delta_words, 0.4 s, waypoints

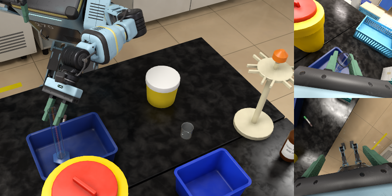R -463 753 1143, 0 100 0, -96 0 28, 110. L -258 861 738, -33 64 -70, -91 0 42, 30. Camera 1101, 3 71 70, 100 -5 0

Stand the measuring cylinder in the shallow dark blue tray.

R right 0 L down 4 away 1 tipaway 0 close 6
